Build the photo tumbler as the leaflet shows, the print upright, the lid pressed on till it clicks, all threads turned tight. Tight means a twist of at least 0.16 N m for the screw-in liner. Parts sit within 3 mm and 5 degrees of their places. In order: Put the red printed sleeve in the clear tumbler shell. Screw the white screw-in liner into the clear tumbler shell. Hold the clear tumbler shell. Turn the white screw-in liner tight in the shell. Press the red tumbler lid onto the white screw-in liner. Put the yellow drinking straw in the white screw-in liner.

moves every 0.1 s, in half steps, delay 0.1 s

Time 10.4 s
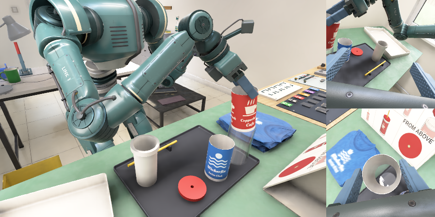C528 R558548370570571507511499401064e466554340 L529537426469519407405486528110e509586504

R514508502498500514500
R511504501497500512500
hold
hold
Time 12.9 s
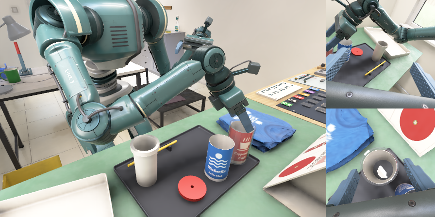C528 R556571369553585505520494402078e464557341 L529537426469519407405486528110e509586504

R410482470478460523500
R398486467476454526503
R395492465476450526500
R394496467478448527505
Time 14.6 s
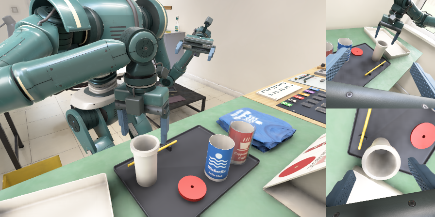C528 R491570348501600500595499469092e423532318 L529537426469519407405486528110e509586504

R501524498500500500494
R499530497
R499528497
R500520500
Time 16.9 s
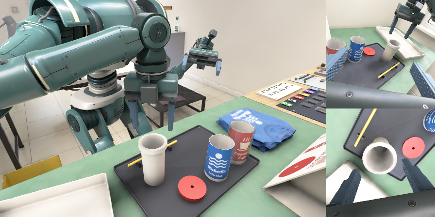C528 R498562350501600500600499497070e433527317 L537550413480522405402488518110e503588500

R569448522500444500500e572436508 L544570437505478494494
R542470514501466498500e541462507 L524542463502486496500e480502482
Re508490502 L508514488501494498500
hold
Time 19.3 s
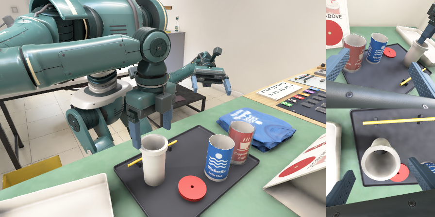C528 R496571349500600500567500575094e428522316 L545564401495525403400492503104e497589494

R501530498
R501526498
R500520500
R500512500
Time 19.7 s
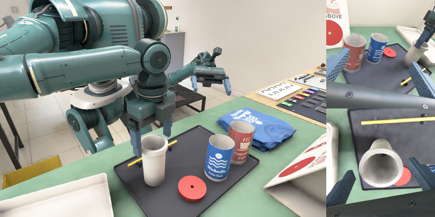C528 R496576348500600500567500575094e428524316 L545564401495525403400492503104e497589494

hold
R500502500
R500500500500500500477
hold
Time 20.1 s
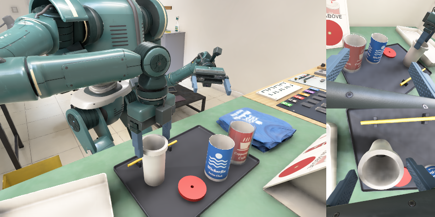C528 R496577348500600500567500575081e428524316 L545564401495525403400492503104e497589494

hold
hold
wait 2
R504478502500498500500 L508514488501496498500
R507454503500494500500 L517530473501490498500
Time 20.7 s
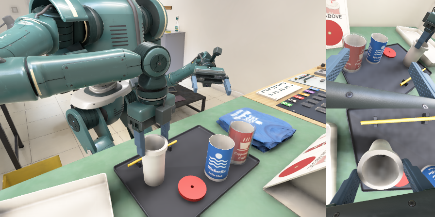C528 R496577348500600500567500575073e428524317 L545564401495525403400492503104e497589494

R517430506500490500500 L524546458501484498500
R527416509500486500500 L531556450502480496497
R542410514500482500500 L536564444504476495500
R554414517500478500500e568464506 L538568440504472495496e478500463
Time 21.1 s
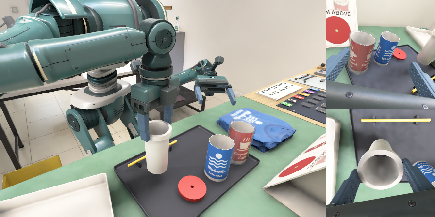C528 R499564349501600500561500579073e433520316 L549572394505526404400494493101e493590490

R567424523500478500500e579454511 L535566441503474495500e497498479
R578434527500478500500e582438519 L532562447503478495500e516498490
R590446530500478500500e585438527 L528550456502484496500e524498492
R594458530499478497500e587454535 L520538467501490498500e515498487
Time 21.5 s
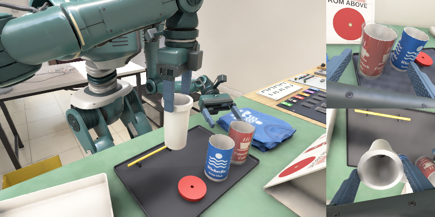C528 R513548354500600500548500588073e449511319 L557586381523528407403498476097e493589485

R598470532499478497500 L511520481501494498500e505498489
R600480532499478497500
R603488534498478499500 L500500500
R603496534498480499500
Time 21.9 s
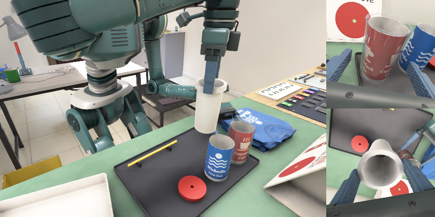C528 R533540361500600500533500594073e468503328 L559591377528528408404499471097e495589483

R597504533501482498500
R590508530499486497500
R573512524499492497500 L500500500
R556512518499496497500
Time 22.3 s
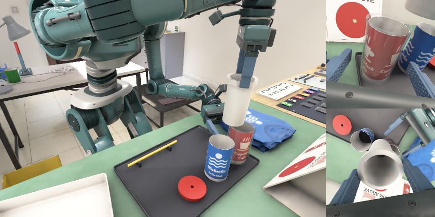C528 R554540368500600500520500598073e485502342 L559591377528528408404499471097e494589483

R531510508
hold
R501500498500500500500
hold
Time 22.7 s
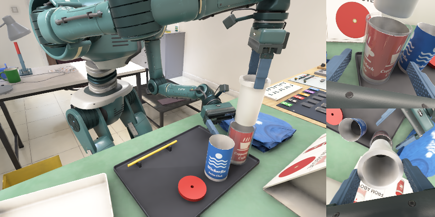C528 R561542371501600500519500598073e490502349 L559591377528528408404499471097e494589483

hold
R499512502500498500500 L503502493
R498526504500496500500 L505506485
R499546502501494503500 L505508476
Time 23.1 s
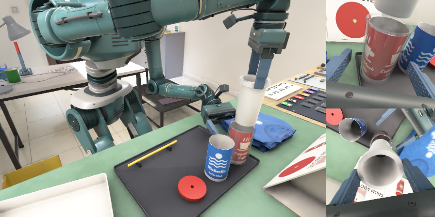C528 R561543371501600500518500598073e490502349 L560592376528528408404499471097e495589483

R499560502502490501500 L508510470500500500492
R499576502500486500500 L508510469e520494481
R500582500500486500500 L508508469500500500495e522494482
R500582500500486500500 L508508475
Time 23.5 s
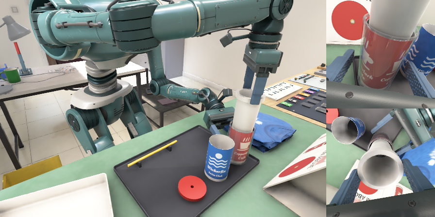C528 R561557371500600500510500600073e490511348 L561594370528528408404499471086e499588478

R500574500500486500500 L507506481
R498560499500490500500 L503504490
R500544500500494500500
R500526500
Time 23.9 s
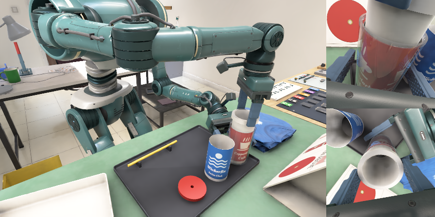C528 R561571371500600501502499600073e490516347 L563595366528528408404499471085e500587476

R500516500
hold
hold
L501500498500500500484
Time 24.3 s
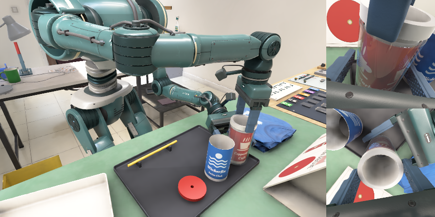C528 R561574371500600501501499600073e489518347 L562595366528528408404499471085e500587476

hold
hold
hold
L500500500500500500496
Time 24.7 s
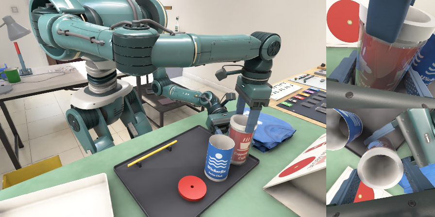C528 R561574371500600501501499600073e489518347 L562595366528528408404499471072e500587475

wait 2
R500504500500528500500
R500504500500558500500
R500504500500584500500
R500506500500600500500
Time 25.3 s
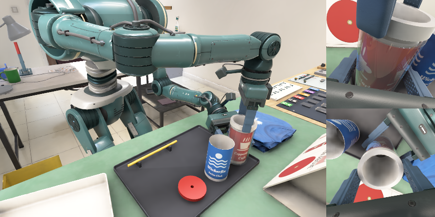C528 R561574371500600500527499596073e489518347 L562595366528528408404500471072e500587476

R500506500500608500500
R500506500500608500500
R500506500500608500500
R500506500500608500500
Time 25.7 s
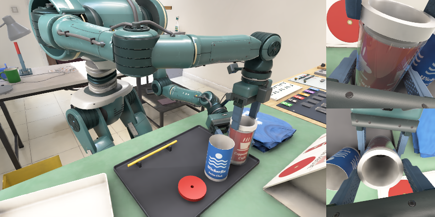C528 R561574371500600501586500551073e490519348 L562595366528528408404499471072e500587476

R500506500500608500500
R502506501498610499500
R502506501498608499500
R502506501499608497500
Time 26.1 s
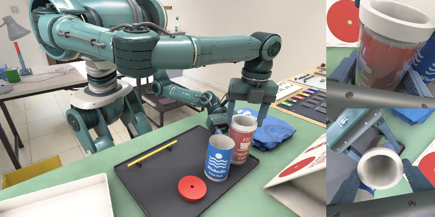C528 R561574371500600501597501476073e490519348 L563595366528528408404499471072e500587476

R500506500499608497500
R502506501499610497500
R502506501498608499500
R502506501498608499500
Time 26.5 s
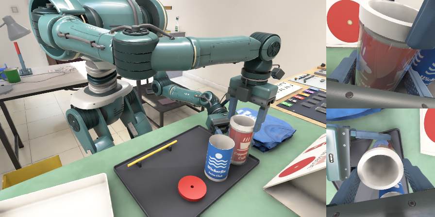C528 R561574371500600501552501415073e489520348 L563595366528528408404499471072e500587476

R503506499498610499500
R503506499498610499500
R503506499498608499500
R501506498498608499500
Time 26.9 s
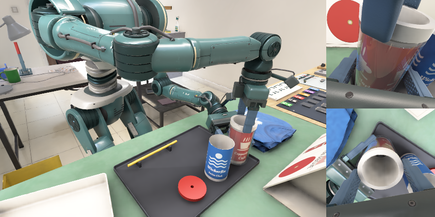C528 R561574371500600501468501405073e490521348 L563595366528528408404499471072e500587475

R501506498498608499500
R501506498498608499500
R501506498498608499500
R501506498498610499500
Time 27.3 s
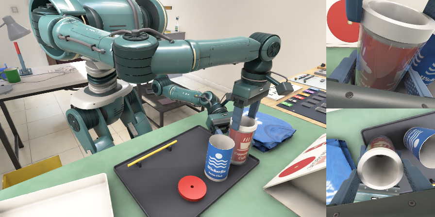C528 R561574371500600501416501446073e489522348 L563595366528528408404499471072e500587475

R501506498498610499500
R501506498499608502500
R500506500499608502500
R500506500500606500500
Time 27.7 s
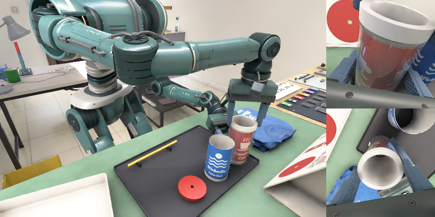C528 R561575371500600501405500530073e489523348 L563595366528528408404499471072e500587475

R500506500500594500500
R500506500500574500500
R500506500500544500500
R500506500500518500500
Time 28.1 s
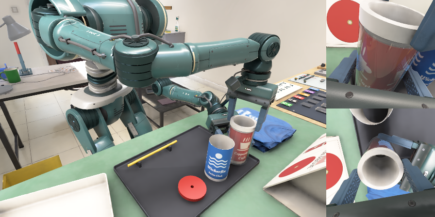C528 R561575371501600501432500574073e489524348 L563595366528528408404500471072e500587476

hold
hold
R500506500500500500512
hold
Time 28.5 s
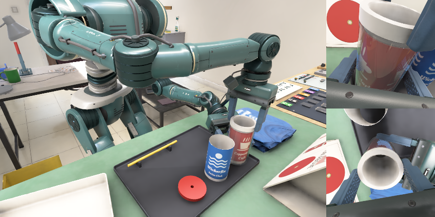C528 R561575371501600501434500575075e489524348 L562595366528528408404500471072e500587476

hold
hold
R500500500500496500500
R500500500500472500500
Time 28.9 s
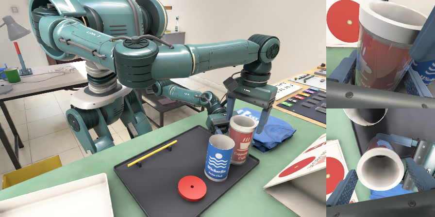C528 R561575371501600501434500575085e489525348 L562595366528528408404500471072e500587476

R500500500499444502500
R500498500499418502500
R500498500500402500500
R500500500500394500500
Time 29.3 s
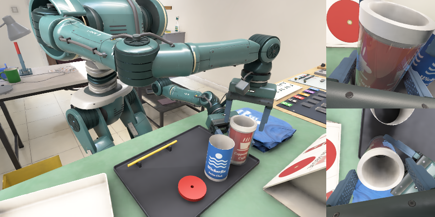C528 R561575371500600500408500538085e490524349 L562595366528528408404500471072e500587476

R499500497500392500500
R500500500502392501500
R500500500502392501500
R500500500500392500500
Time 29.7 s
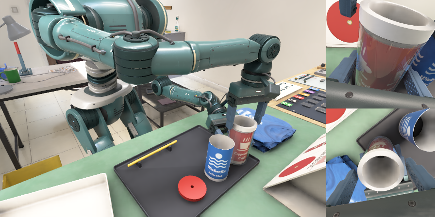C528 R561575371500600501407500462085e489522348 L562595366528528408404500471072e500587476

R500500500500392500500
R500500500500392500500
R500500500500392500500
R500500500500394500500
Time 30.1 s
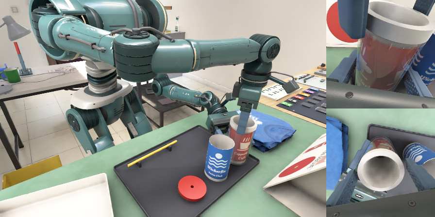C528 R561575371500600501462501408085e489521348 L562595366528528408404500471072e500587476

R500500500500392500500
R500500500500392500500
R500500500500392500500
R500500500500392500500
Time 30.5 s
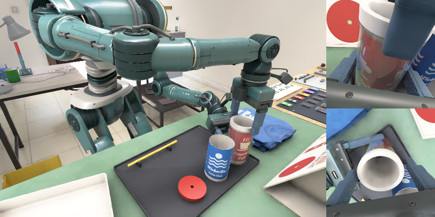C528 R561575371500600500546500411085e489520348 L562595366528528408404500471072e500587476

R500500500500392500500
R500500500500394500500
R500500500499394502500
R500500500499392502500
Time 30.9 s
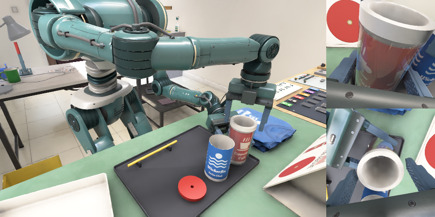C528 R561575371500600500595500470085e489519347 L562595366528528408404500471072e500587476

R502500501500394500500
R500500500502408501500
R500500500502426501500
R500500500500456500500
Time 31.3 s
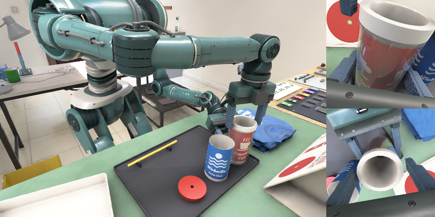C528 R561575371500600501594500535085e489519347 L562595366528528408404500471072e500587476

hold
hold
hold
R500500500500500500478
hold
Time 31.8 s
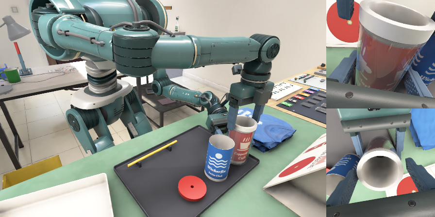C528 R561575371500600501591499542085e489519347 L562595366528528408404500471072e500587476

hold
hold
hold
hold
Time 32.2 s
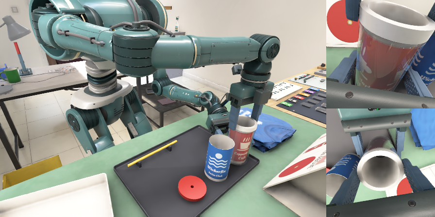C528 R561575371500600501591499542072e489519347 L563595366528528408404500471072e500587476

R500500500500516500500
R500500500500544500500
R500500500500572500500
R500500500500594500500
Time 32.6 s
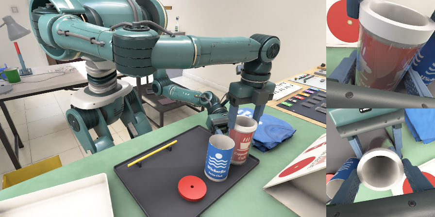C528 R561575371500600501597500522072e489519347 L563595366528528408404500471072e500587476

R500500500500606500500e501512503
R502502501500612500500
R502502501500612500500
R500502500500610500500
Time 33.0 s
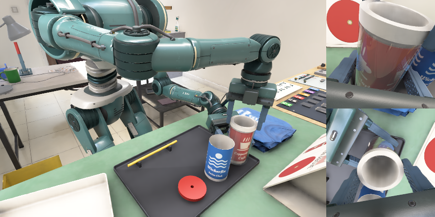C528 R561575371500600501586500449072e489520348 L563595366528528408404499471072e500587476

R500502500501610498500
R500502500499612497500
R502502501498612499500
R503502499500612500500
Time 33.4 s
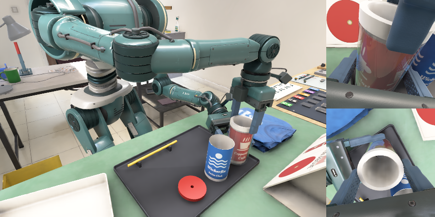C528 R561575371500600501513501401072e489521348 L563595366528528408404499471072e500587476

R501502498500612500500
R501504498498612499500
R500504500498610499500
R500504500498610499500
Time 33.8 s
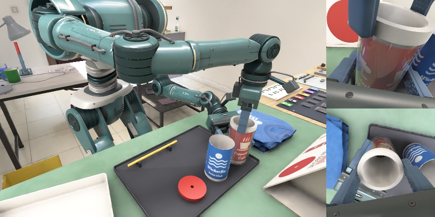C528 R561575371500600501446501416072e489522348 L563595366528528408404500471072e500587476

R501504498498612499500
R501504498500612500500
R501504498500610500500
R500504500500612500500
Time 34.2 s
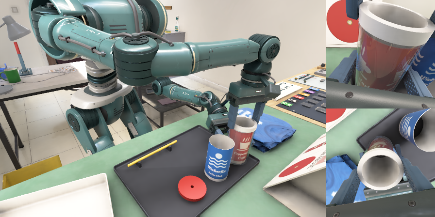C528 R561575371500600501402500480072e489523348 L563595366528528408404500471072e500587476

R500504500500604500500
R501504498500590500500
R503504499500564500500
R503504499498536499500
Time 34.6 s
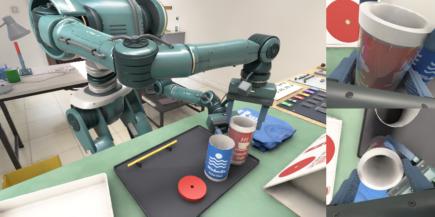C528 R561575371500600501410499544072e489524348 L562595366525528407404499474072e502587476

hold
hold
R501504498500506500500
hold
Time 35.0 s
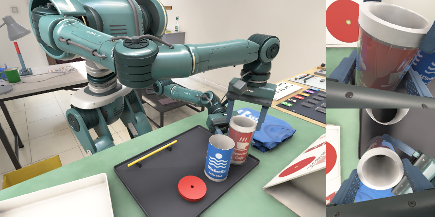C528 R561575371500600501414500552072e489525348 L562595366526528408404499473072e501587476

hold
R501504498500504500514
hold
hold
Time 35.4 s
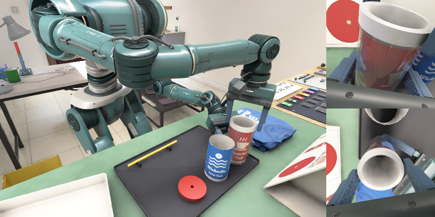C528 R561576371500600501415500553082e489525348 L562595366527528408404500471072e501587476

hold
R497490496498496499500
R493474492497488496500
R483458485497474492500
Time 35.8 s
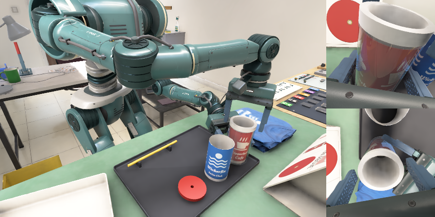C528 R561575371501600500414501551086e489525348 L562595366528528408404500471072e500587476

R473450478499458488500
R463452467497444483500
R454458458493434481500
R445470453490428480500
